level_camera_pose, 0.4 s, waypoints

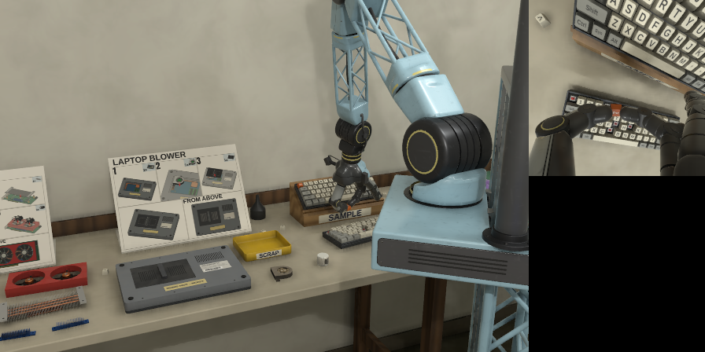R 255 660 1680, -1 98 21, 75 -14 65, 10, tips 0 -19 158, 30 113 166, 0 14 160, -30 113 166. Base. Camera 744, -1 31 95, 100 2 0
R564665670499598521575486565010t500500500i500500500m500500500r500500500 B500500500

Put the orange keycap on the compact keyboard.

R552671661501600509585494552000t500502500i500501500m500497499
